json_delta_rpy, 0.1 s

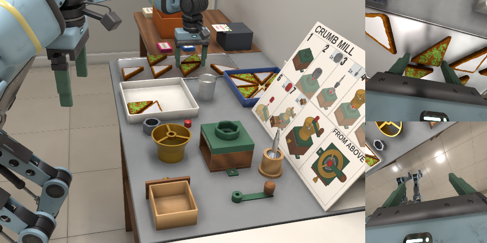R 354 -319 235, 0 0 -100, 0 -100 0, 110. L 590 271 25, -1 0 -100, -97 -23 1, 80. Base. Camera 552 -973 580, 1 84 -54, 100 1 4

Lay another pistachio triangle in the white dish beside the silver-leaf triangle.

{"left": {"grip": 0.68}}
